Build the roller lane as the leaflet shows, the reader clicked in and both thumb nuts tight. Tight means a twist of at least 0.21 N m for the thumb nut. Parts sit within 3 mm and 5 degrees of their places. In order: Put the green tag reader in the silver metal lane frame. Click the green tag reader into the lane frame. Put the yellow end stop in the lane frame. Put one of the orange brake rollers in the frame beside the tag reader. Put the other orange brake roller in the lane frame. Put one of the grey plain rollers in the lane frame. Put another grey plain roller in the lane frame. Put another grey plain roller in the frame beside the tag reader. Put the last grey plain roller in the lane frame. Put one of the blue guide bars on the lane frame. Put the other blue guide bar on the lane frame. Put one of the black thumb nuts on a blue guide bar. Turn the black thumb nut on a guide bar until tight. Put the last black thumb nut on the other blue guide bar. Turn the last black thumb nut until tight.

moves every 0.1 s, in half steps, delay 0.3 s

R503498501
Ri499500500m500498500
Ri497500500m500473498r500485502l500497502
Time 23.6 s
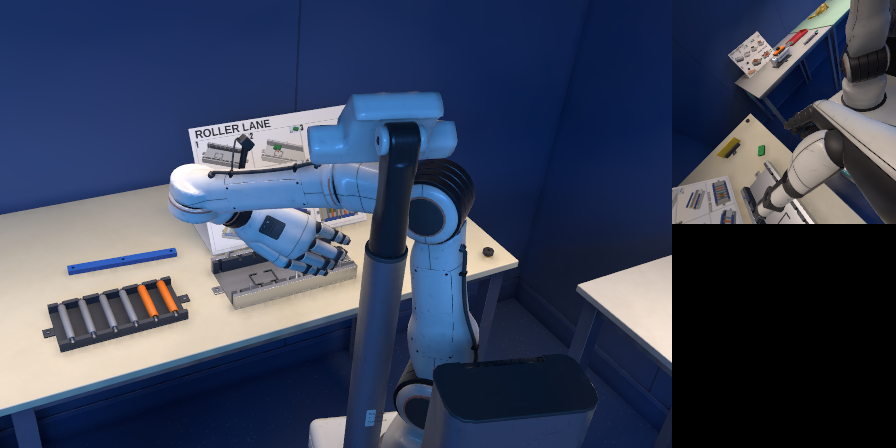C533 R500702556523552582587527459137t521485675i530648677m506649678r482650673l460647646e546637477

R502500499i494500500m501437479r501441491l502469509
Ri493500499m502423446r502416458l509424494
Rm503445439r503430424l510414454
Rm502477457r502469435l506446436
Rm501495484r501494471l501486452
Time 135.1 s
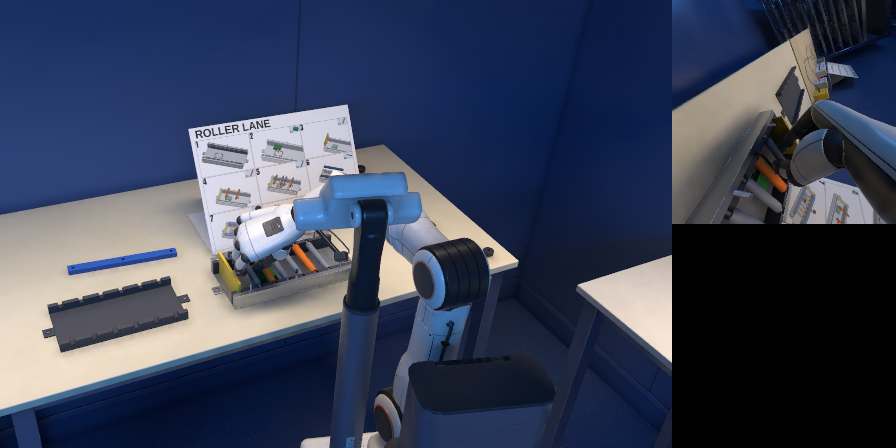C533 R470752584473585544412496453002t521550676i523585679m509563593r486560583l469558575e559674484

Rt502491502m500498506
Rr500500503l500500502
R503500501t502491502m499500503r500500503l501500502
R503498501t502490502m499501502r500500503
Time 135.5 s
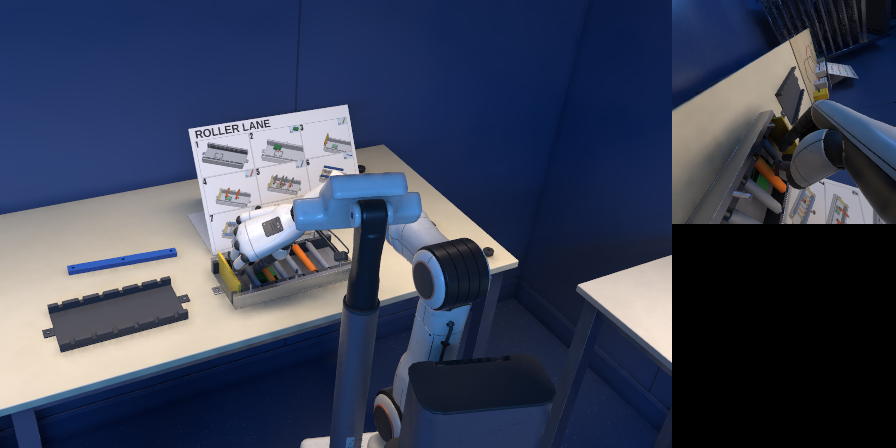C533 R470752584473585544412496453005t521549675i522588679m509560599r486559586l469557580e559674484

R505496502m499501502r500500503l501499502
R505496502t502491502m500501502
R504494500m500501502r500499502
R504492500m500501501l501499501
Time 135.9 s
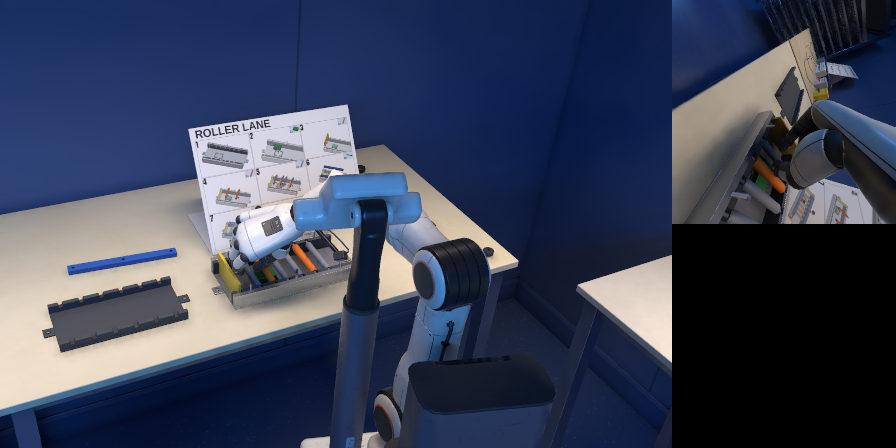C533 R470752584473585544412496453006t521547676i522588679m509560603r486559590l469557582e559674484

R503480501t501493502r500499501
R503460501r500499501
R503446501t500499501
R503444501t499506499
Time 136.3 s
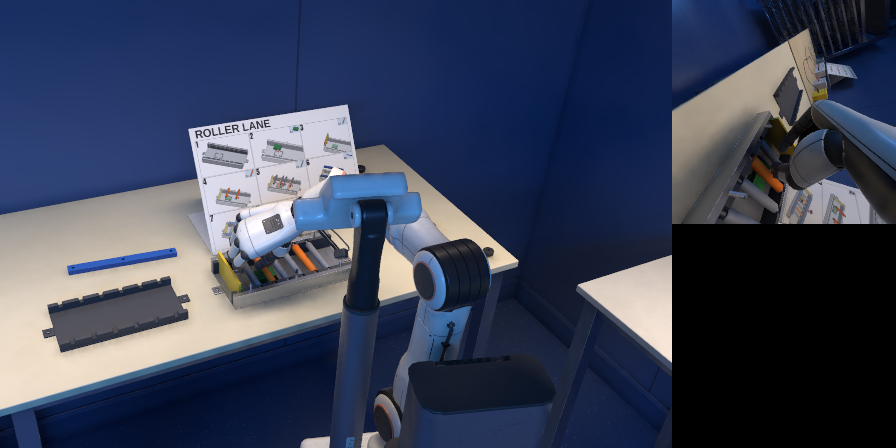C533 R470750584472585544412496453011t522543677i522588679m509562606r486558593l470556584e559674484

R502458499t499508498
hold
R500496500
hold
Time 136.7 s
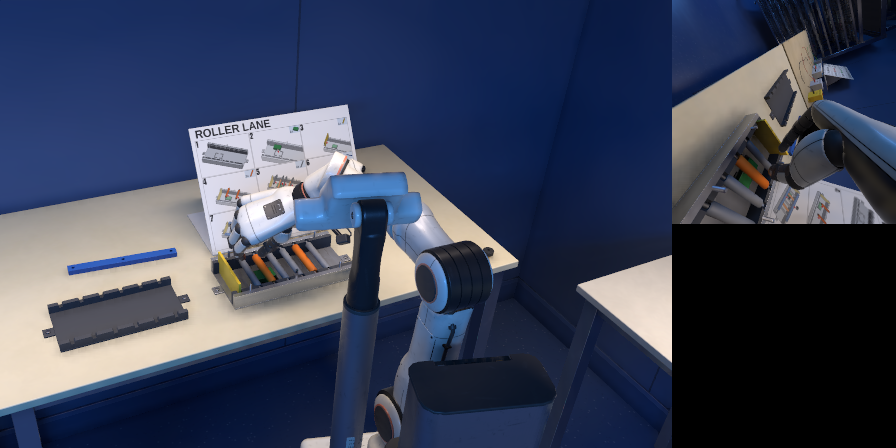C533 R470740584473585544412496453014t522540678i522588679m509562605r486557594l470555585e560674483

hold
Rt500498500i500503500m500500501
Rt499486503i500518503m499500512
Rt499464504i504538503m498518547
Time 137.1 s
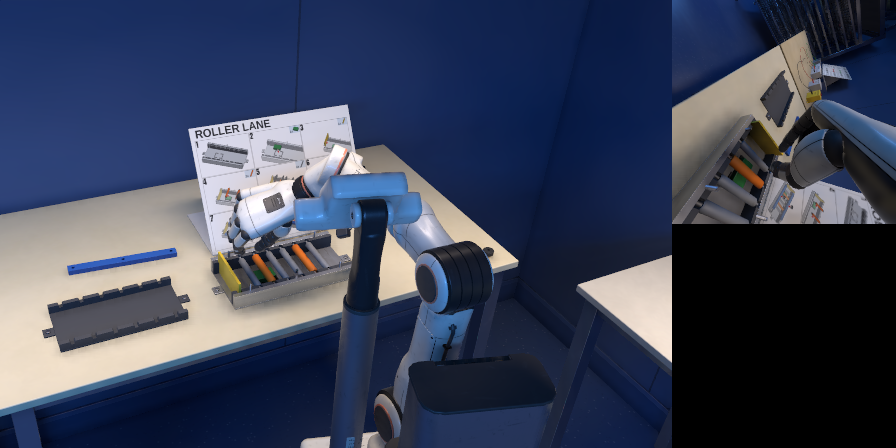C533 R470738584473585544412496453008t521545677i522588679m509562605r486557594l470555585e560674483

Rt500454501i509543501m497557566
Rt501455496i506536497m500576555
Rt501472495i508525495m502561523
Rm503535503
